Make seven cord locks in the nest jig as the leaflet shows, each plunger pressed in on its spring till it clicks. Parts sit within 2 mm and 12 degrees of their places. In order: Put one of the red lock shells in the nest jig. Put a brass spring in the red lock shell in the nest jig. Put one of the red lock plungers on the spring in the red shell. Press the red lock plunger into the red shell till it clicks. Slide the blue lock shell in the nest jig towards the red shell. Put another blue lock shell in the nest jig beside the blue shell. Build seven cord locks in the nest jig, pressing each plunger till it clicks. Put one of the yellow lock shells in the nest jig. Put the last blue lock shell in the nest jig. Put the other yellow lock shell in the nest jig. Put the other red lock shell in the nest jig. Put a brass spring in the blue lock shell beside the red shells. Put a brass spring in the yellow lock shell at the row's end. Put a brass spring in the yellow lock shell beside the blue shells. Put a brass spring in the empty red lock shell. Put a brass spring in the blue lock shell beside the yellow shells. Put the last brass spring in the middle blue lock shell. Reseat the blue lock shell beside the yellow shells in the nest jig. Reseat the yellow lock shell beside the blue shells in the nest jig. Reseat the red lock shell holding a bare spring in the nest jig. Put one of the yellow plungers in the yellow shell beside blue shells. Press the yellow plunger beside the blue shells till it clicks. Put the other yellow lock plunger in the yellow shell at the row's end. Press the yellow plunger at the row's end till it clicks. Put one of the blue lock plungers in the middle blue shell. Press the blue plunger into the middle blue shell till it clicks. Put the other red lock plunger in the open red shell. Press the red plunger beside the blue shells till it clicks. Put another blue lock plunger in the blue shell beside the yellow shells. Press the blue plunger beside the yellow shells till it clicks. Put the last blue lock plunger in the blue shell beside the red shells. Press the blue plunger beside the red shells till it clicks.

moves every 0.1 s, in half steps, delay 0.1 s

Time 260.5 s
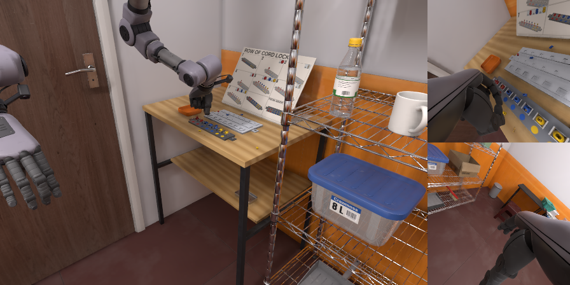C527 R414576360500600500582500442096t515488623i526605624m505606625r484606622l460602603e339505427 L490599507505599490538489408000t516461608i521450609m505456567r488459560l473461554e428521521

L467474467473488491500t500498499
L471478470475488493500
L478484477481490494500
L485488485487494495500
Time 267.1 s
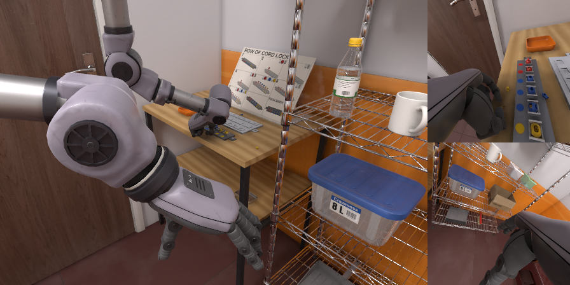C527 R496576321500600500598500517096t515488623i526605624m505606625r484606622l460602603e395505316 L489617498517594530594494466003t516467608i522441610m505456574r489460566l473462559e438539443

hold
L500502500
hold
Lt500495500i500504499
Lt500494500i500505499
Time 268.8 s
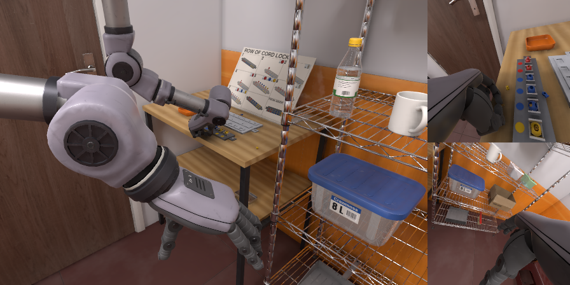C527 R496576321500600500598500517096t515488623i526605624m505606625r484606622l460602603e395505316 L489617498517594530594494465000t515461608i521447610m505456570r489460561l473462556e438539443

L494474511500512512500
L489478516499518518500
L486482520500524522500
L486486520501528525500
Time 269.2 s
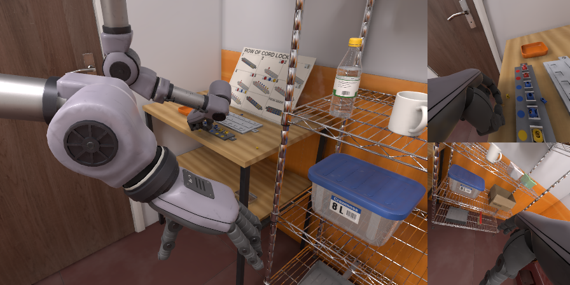C527 R496576321500600500598500517096t515488623i526605624m505606625r484606622l460602603e395505316 L487612500511595528590503456000t515461608i521447610m505456567r488459560l473461554e437538444

L484490519501528527500
L486492520499528526500
L486492520499528526500
L486494520501528527500
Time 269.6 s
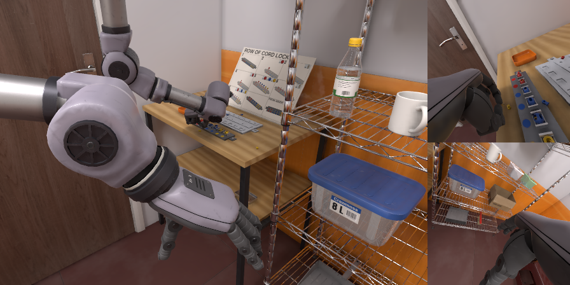C527 R496576321500600500598500517096t515488623i526605624m505606625r484606622l460602603e395505316 L484610504498596527577518439000t515461608i521447610m505456567r488459560l473461554e435538445

L484496519501528525500
L484496519499528524500
L484496519499526526500
L486498520501528527500
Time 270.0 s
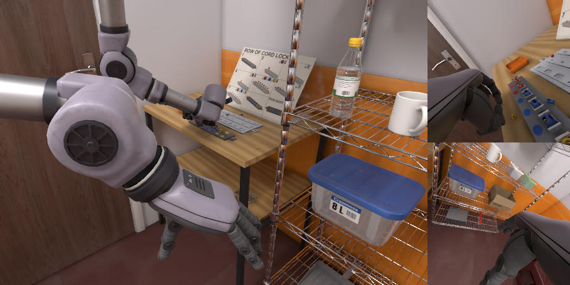C527 R496576321500600500598500517096t515488623i526605624m505606625r484606622l460602603e395505316 L479608509484594529556533424000t515461608i521447610m505456567r488459560l473461554e433538447

L486498520501528525500
L482498519499528524500
L484498519499528526500
L486500520499528526500
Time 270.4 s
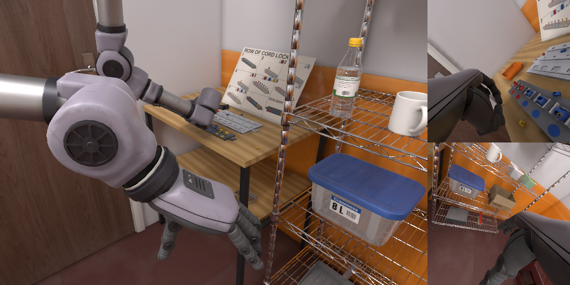C527 R496576321500600500598500517096t515488623i526605624m505606625r484606622l460602603e395505316 L476608513474591532535540415000t515461608i521447610m505456567r488459560l473461554e431537448

L486502518501528527500
L485502517501528525500
L483502517499528524500
L482500519499528526500
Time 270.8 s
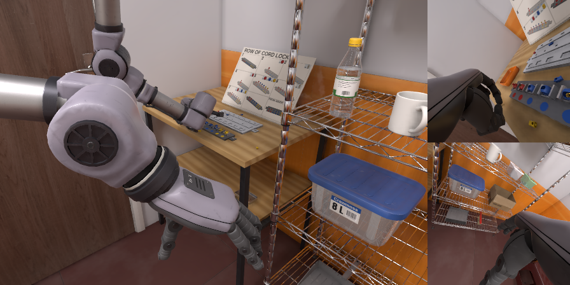C527 R496575321500600500598500517096t515488623i526605624m505606625r484606622l460602603e395505316 L473608517465585539509545411000t515461608i521447610m505456567r488459560l473461554e428537449

L484500519499526524500
L484502519499528524500
L482504519499528526500
L482504519501528527500
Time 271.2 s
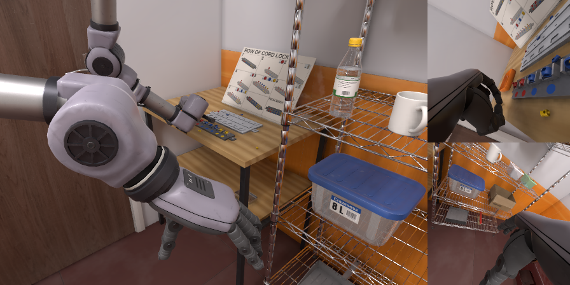C527 R496576321500600500598500517096t515488623i526605624m505606625r484606622l460602603e395505316 L469608521458578546483543411000t515461608i521447610m505456567r488459560l473461554e423535451

L483504517501528527500
L483506517499528524500
L482506519499528524500
L482506519499528524500
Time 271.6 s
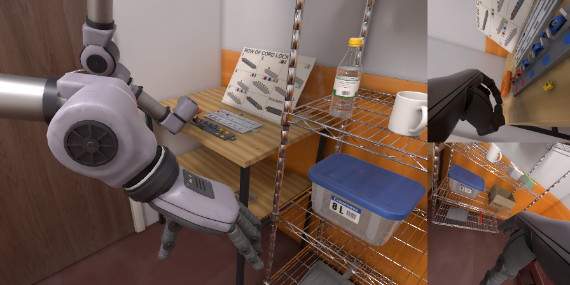C527 R496575321500600500598500517096t515488623i526605624m505606625r484606622l460602603e395505316 L466609525454569555458538417000t515461608i521447610m505456567r488459560l473461554e419534454

L483506517499528526500
L483508517499528526500
L482508519499528524500
L482512519499526524500
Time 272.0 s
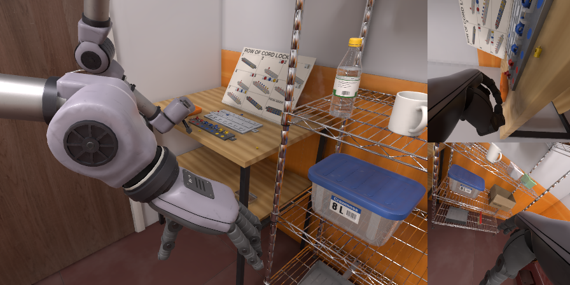C527 R496576321500600500598500517096t515488623i526605624m505606625r484606622l460602603e395505316 L462610530454561565436528428000t515461608i521447610m505456567r488459560l473461554e415532457

L483512517500524522500
L487514514499520518500
L490514508497516514500
L493512507498510510500
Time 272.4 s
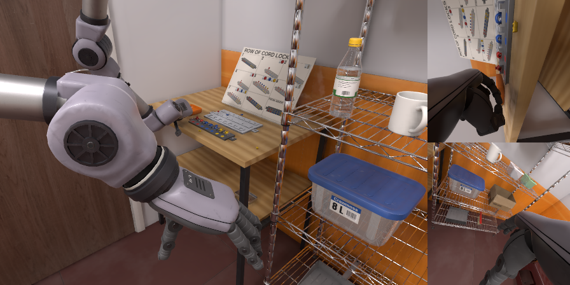C527 R496576321500600500598500517096t515488623i526605624m505606625r484606622l460602603e395505316 L459612533456554572422517439000t515461608i521447610m505456567r488459560l473461554e412530460

L497508504499506504500
hold
hold
hold
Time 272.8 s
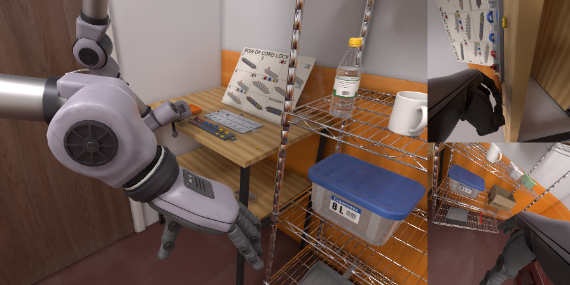C527 R496576321500600500598500517096t515488623i526605624m505606625r484606622l460602603e395505316 L458613534457553573419514443000t515461608i521447610m505456567r488459560l473461554e412529461

L500504500
L500506500
L500508498
L500506498
L500506500
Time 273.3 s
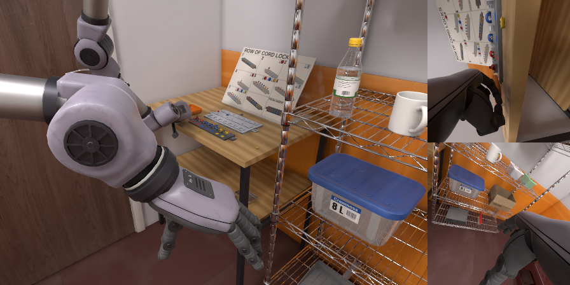C527 R496576321500600500598500517096t515488623i526605624m505606625r484606622l460602603e395505316 L459614534457553573419514443000t515461608i521447610m505456567r488459560l473461554e413530461

hold
L500502500
L500502500t501498499m500500499r500500499
Lt500499500i500501500
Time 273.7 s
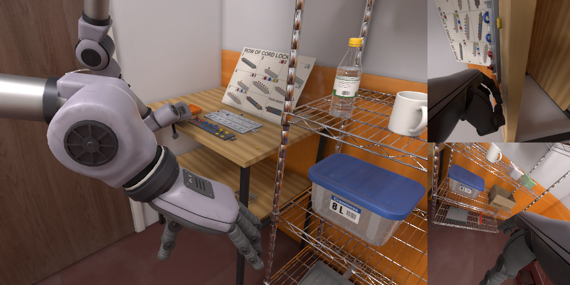C527 R496576321500600500598500517096t515488623i526605624m505606625r484606622l460602603e395505316 L458615534457553573419514442000t515461608i521447610m505456567r488459560l473461554e414530461

Lt500501500i500499500m500500501r500500501
Lm500500501r500500501
Lt500502500i500498500
Lt500504500i500495500m500500502r500501502l500501502
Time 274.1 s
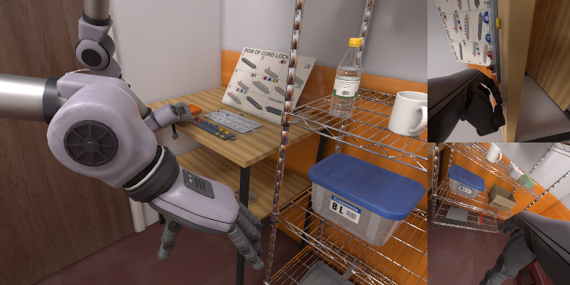C527 R496576321500600500598500517096t515488623i526605624m505606625r484606622l460602603e395505316 L458615534457553573419514442000t515462608i521447610m505456567r488459560l473461554e414530461

Lt500503500m500500504r500501504l500501504
Lm500500505r500501504l500501504
Lm500500504r500500503l500500503
Lm500500503r500500502
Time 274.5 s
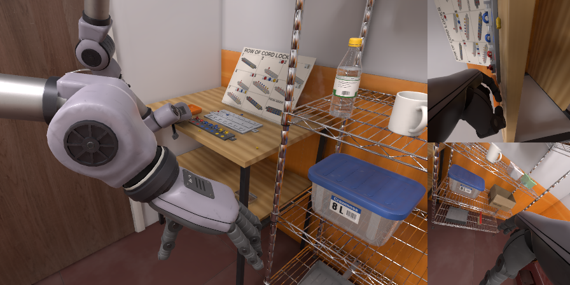C527 R496576321500600500598500517096t515488623i526605624m505606625r484606622l460602603e395505316 L458615534457553573419514442000t515465608i522442610m505457572r489460564l473462558e414530461

Ll500500501
hold
Lr500500501
L500498500
L500488500
L500476500498496498500t500502500i500498500
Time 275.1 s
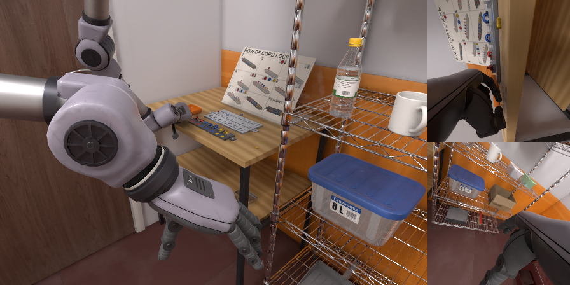C527 R496576321500600500598500517096t515488623i526605624m505606625r484606622l460602603e395505316 L458615534457553573419514442001t515465608i522442610m505457574r489460566l473462559e414530461

L500468500494486489500
L500466502490474478500
L500470502487464469500
L499476504484458464500
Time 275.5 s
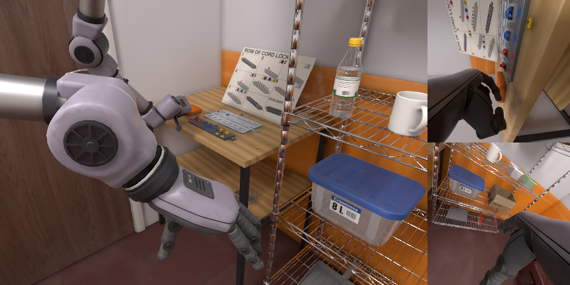C527 R496576321500600500598500517096t515488623i526605624m505606625r484606622l460602603e395505316 L458609534455562564429519432003t515467608i522440610m505457574r489460566l473462559e409528462

L500482502483456462500
L499486504483456462500
L497490504485456463500
L497492504485456463500
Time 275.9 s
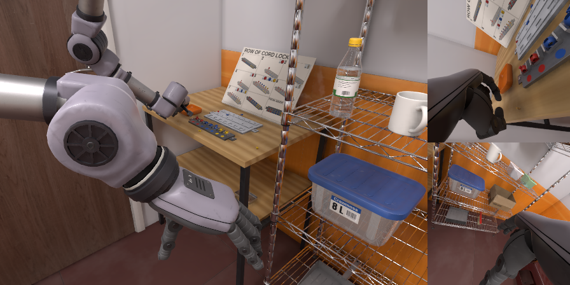C527 R496576321500600500598500517096t515488623i526605624m505606625r484606622l460602603e395505316 L458606533458581541460524412004t515467608i522440610m505457574r489460566l473462559e408526464

L495494503483456462500
L496498501483456462500
L496502501483456462500
L496504501482458464500
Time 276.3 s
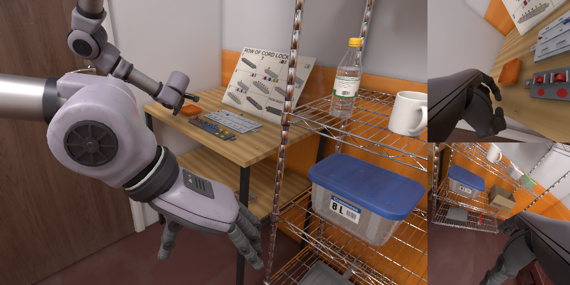C527 R496576321500600500598500517096t515488623i526605624m505606625r484606622l460602603e395505316 L458606533473595519497519402004t515467608i522440610m505457574r489460566l473462559e406524469

L493506503484462466500
L493510503486464469500
L496514501488472475500
L498516500491480482500
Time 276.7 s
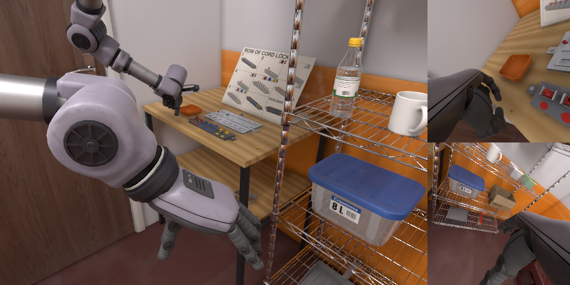C527 R496576321500600500598500517096t515488623i526605624m505606625r484606622l460602603e395505316 L458608533494600503527505404004t515467608i522440610m505457574r489460566l473462559e404519475

L498514500
L500508500498496498500
hold
L500500500
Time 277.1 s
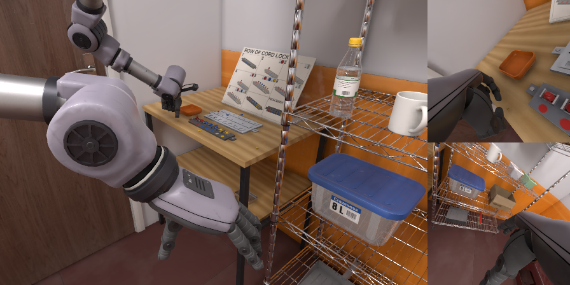C527 R496576321500600500598500517096t515488623i526605624m505606625r484606622l460602603e395505316 L458611532500600500534500406004t515467608i522440610m505457574r489460566l473462559e405519476

hold
hold
L502508500500500498500
L502516498
L502522498
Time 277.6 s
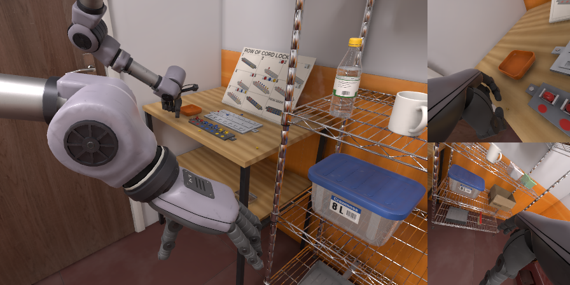C527 R496576321500600500598500517096t515488623i526605624m505606625r484606622l460602603e395505316 L458612533500600500534500406004t515467608i522440610m505457574r489460566l473462559e405519476

L502520498
L502516500
L500512502
L500510500
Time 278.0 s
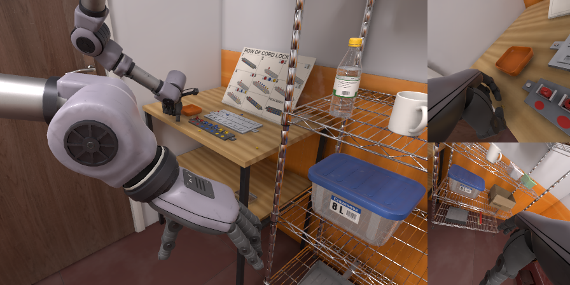C527 R496576321500600500598500517096t515488623i526605624m505606625r484606622l460602603e395505316 L458615532500600500534500406004t515467608i522440610m505457574r489460566l473462559e407522474

hold
hold
L500500500
Lt500496500i499503500
Lt500494500i499505500
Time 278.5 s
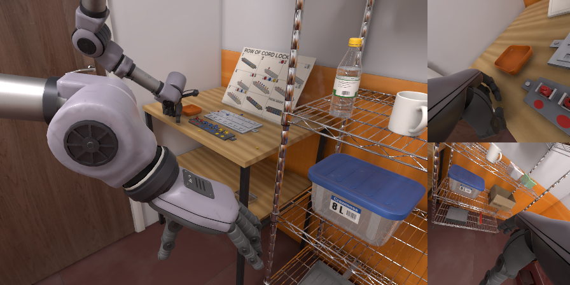C527 R496576321500600500598500517096t515488623i526605624m505606625r484606622l460602603e395505316 L458616532500600500534500406003t515467608i522440610m505457574r489460566l473462559e408523473

hold
Li499505500
Lt500497500i499505500
Lt500497500i499505500
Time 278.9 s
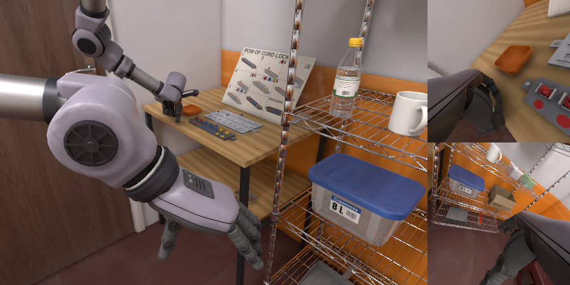C527 R496576321500600500598500517096t515488623i526605624m505606625r484606622l460602603e395505316 L458616532500600500534500406000t515461608i521446610m505457574r489460566l473462559e408523473

Lt500496500i500501500
Lt501499498i500502498r500500499
Lt501497498i500504497m500500497r500500497l500500498
Lt501498498
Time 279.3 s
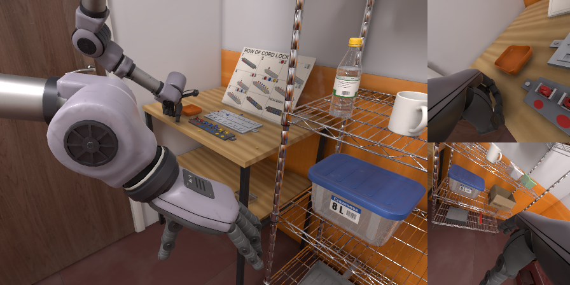C527 R496576321500600500598500517096t515488623i526605624m505606625r484606622l460602603e395505316 L458616532500600500534500406000t515461609i521447610m505457574r489460566l473462559e408523473

Lt501496498i500505498m500500497r500500497l500500497
L500494500m500500497r500500497
L500482500
L509468494m500500497r500500497l500499498
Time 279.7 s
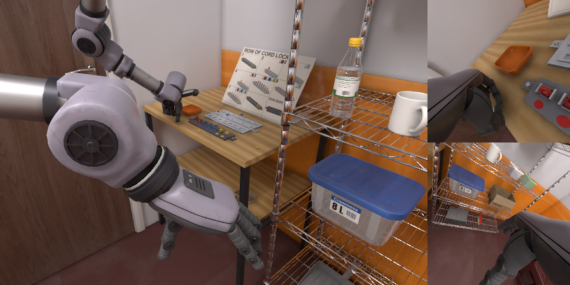C527 R496576321500600500598500517096t515488623i526605624m505606625r484606622l460602603e395505316 L458616532500600500534500406000t515461609i521448610m505456570r489460562l473462556e408522473

L527458485
L550458471
L573466457m500499498r500499499l500499499
L587478447
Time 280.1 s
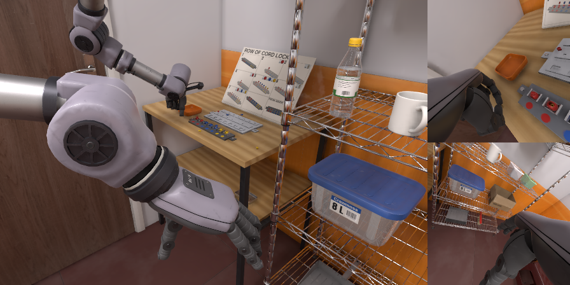C527 R496576321500600500598500517096t515488623i526605624m505606625r484606622l460602603e395505316 L465607528500600500534500406000t515461609i521448610m505456567r489460559l473461554e406521474

L594486446
L587492449
L582498452
L569504458
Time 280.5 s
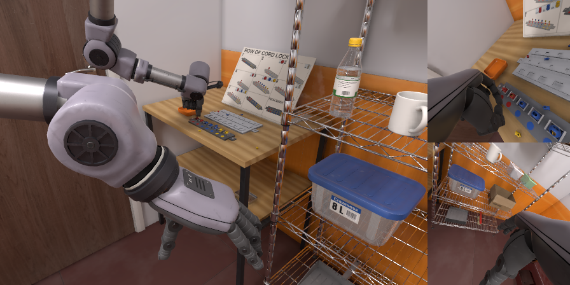C527 R496576321500600500599500517096t515488623i526605624m505606625r484606622l460602603e395505316 L483605517500600500534500406000t515461609i521448610m505455566r488459559l472461554e417530465

L553506467
L530506481
L514506490
L504504499
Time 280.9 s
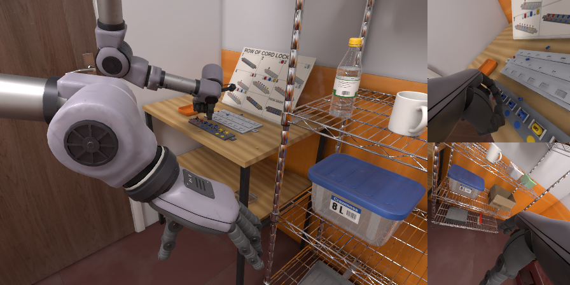C527 R496575321500600500599500517096t515488623i526605624m505606625r484606622l460602603e395505316 L493606511500600500534500406000t515461609i521448610m505455566r488459559l472461554e428535457

L502502500
hold
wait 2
L503506507
L505510515
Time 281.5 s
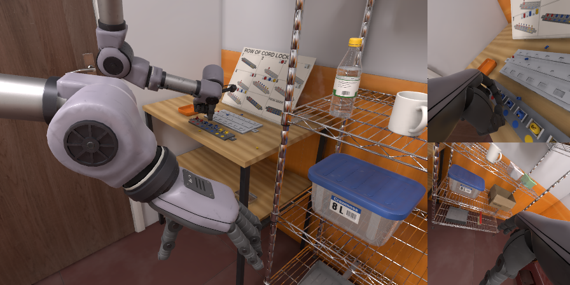C527 R496576321500600500598500517096t515488623i526605624m505606625r484606622l460602603e395505316 L493606511500600500534500406000t515461609i521448610m505455566r488459559l472461554e429535457

L507514518
L506516513
L503518507
L501516504
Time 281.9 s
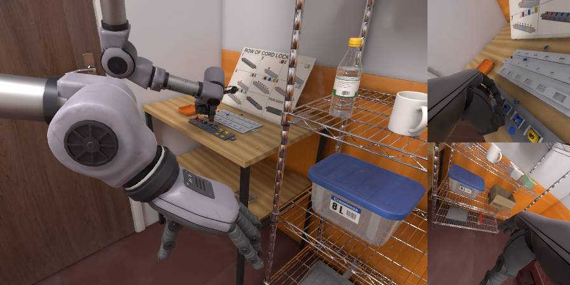C527 R496576321500600500598500517096t515488623i526605624m505606625r484606622l460602603e395505316 L494609514500600500534500406000t515461609i521448610m505455566r488459559l472461554e431536458

L502512502
L500510500
L500506500
L500504500
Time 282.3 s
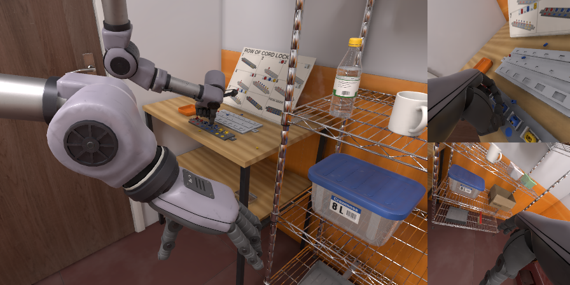C527 R496576321500600500598500517096t515488623i526605624m505606625r484606622l460602603e395505316 L495612515500600500534500406000t515461609i521448610m505455566r488459559l472461554e433536458

hold
hold
hold
Lt501498499i500502499
Lt500499500i500501500
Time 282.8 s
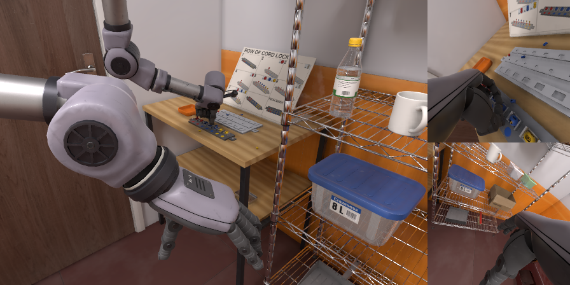C527 R496576321500600500598500517096t515488623i526605624m505606625r484606622l460602603e395505316 L495612515500600500534500406000t515461609i521448610m505455566r488459559l472461554e433536458

Lt500501500i500499500
hold
Lt500502500i500498500
Lt500504500i500495500m500501503r500501503l500501502
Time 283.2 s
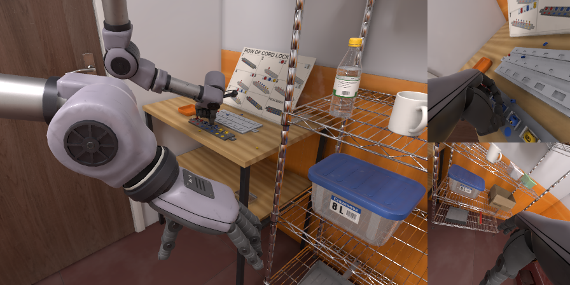C527 R496576321500600500598500517096t515488623i526605624m505606625r484606622l460602603e395505316 L495612515500600500534500406000t515462609i521447610m505455566r488459559l472461554e433536458

Lt501506500i501493500m500501505r500501505l500501504
Lt501504499i501494499m500500506r500501505
Lm500500505r500500504l500501503
Ll500501502
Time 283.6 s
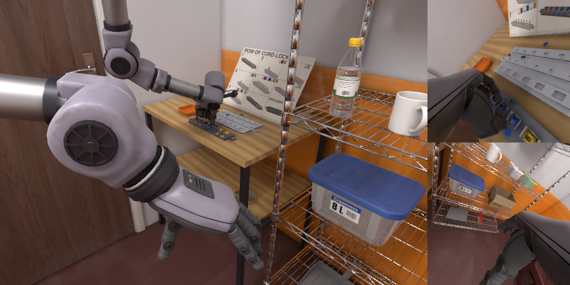C527 R496576321500600500598500517096t515488623i526605624m505606625r484606622l460602603e395505316 L495612515500600500534500406003t516467609i522441610m505456570r489460563l473462557e433536458

Lm500500502r500500502
L500496500m500500501l500500501
L500490500
L500484500
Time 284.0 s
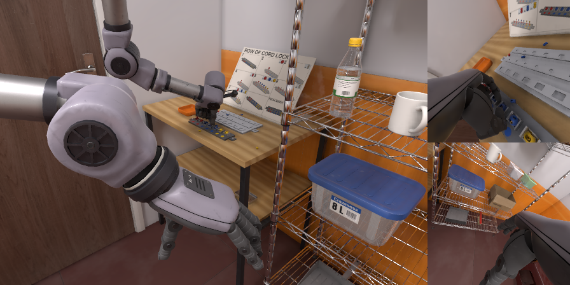C527 R496576321500600500598500517096t515488623i526605624m505606625r484606622l460602603e395505316 L495612515500600500534500406004t516468608i522440609m505456574r489460566l473462559e433536458

L500482500
L500486500
L500492500
L500496500
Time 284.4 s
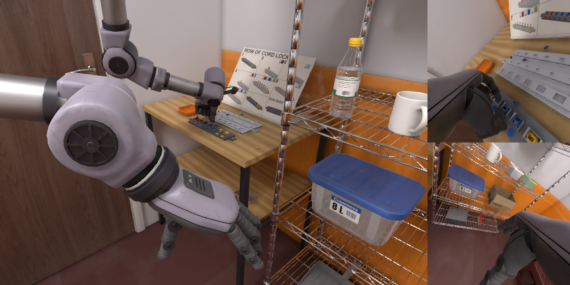C527 R496576321500600500598500517096t515488623i526605624m505606625r484606622l460602603e395505316 L495609514500600500534500406004t516468608i522440609m505456574r489460566l473462559e432535458

hold
hold
hold
L502488498502510500500t499504500i500496500
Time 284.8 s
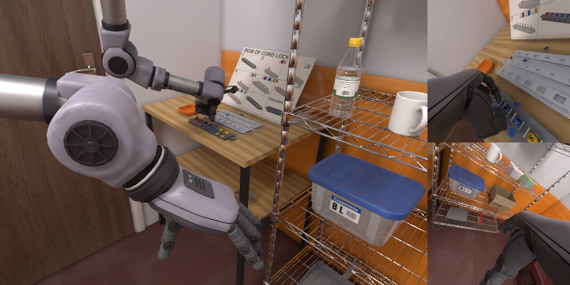C527 R496576321500600500598500517096t515488623i526605624m505606625r484606622l460602603e395505316 L495608514500600500534500406004t516468608i522440609m505456574r489460566l473462559e431535459

L503476494506522499500
L504476491509534498500
L504482489511544496500
L507488487513552494500
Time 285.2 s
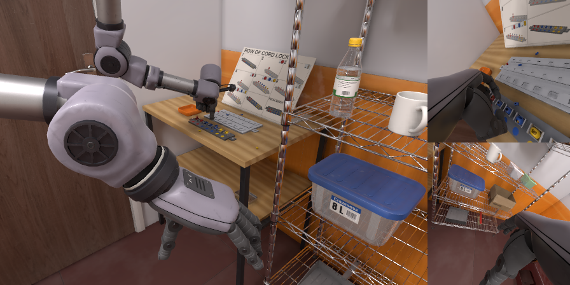C527 R496576321500600500598500517096t515488623i526605624m505606625r484606622l460602603e395505316 L496604513502600504516504401010t515471608i522436609m505456574r489460566l473462559e427535458

L507494487515554495500
L507500487515554495500
L508502487513554494500
L507506487514556492500
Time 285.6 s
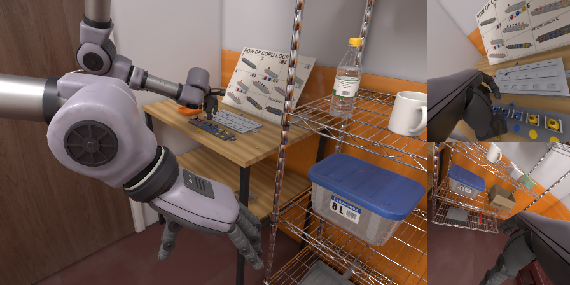C527 R496576321500600500598500517096t515488623i526605624m505606625r484606622l460602603e395505316 L497603511508599513479514403010t515471608i522436610m505456574r489460566l473462559e416532456

L507510487514556492500
L505518487513550494500
L506522489511544494500
L503524493507532495500
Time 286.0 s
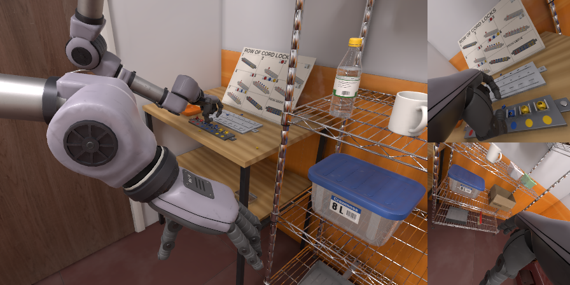C527 R496576321500600500598500517096t515488623i526605624m505606625r484606622l460602603e395505316 L499605509517597518446525420010t515471608i522436610m505456574r489460566l473462559e409529458

L501522496502520498500
L500516498
L500508500
L500504500
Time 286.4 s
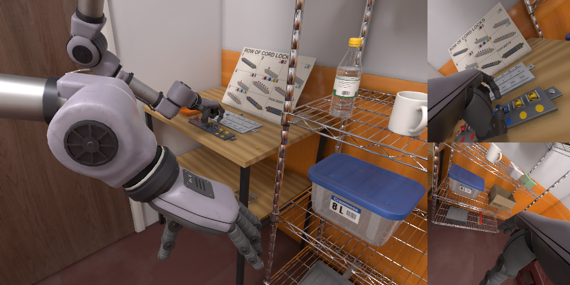C527 R496576321500600500598500517096t515488623i526605624m505606625r484606622l460602603e395505316 L500609508521596518437527428010t515471608i522436610m505456574r489460566l473462559e408528461

hold
hold
hold
L502506502
L504512503
